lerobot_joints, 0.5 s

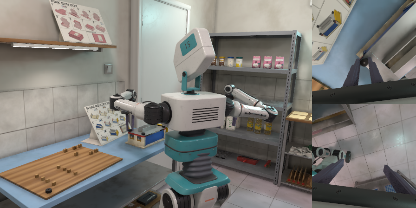R joints -58 68 84 134 99 -116 26, 220 -439 172, 0 0 -100, 0 -100 0, 128. L joints 91 18 -89 60 -89 92 -152, 588 136 110, 0 0 -100, -23 -97 0, 25. Torso joints 376. Base. Camera -1027 819 635, 86 -47 -19, -48 -88 3
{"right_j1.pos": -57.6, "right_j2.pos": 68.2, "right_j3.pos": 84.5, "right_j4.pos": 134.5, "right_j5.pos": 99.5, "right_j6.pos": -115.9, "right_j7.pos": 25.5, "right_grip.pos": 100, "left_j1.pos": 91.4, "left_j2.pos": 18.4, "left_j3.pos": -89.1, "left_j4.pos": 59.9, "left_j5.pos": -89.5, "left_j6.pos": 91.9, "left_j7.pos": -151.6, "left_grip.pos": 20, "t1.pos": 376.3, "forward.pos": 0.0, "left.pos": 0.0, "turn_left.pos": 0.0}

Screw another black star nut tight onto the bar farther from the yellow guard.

{"right_j1.pos": -57.6, "right_j2.pos": 68.2, "right_j3.pos": 84.5, "right_j4.pos": 134.5, "right_j5.pos": 99.5, "right_j6.pos": -115.9, "right_j7.pos": 25.5, "right_grip.pos": 100, "left_j1.pos": 91.4, "left_j2.pos": 18.5, "left_j3.pos": -89.0, "left_j4.pos": 60.5, "left_j5.pos": -89.6, "left_j6.pos": 91.9, "left_j7.pos": -168.2, "left_grip.pos": 28, "t1.pos": 376.3, "forward.pos": -0.1, "left.pos": 0.0, "turn_left.pos": 0.0}
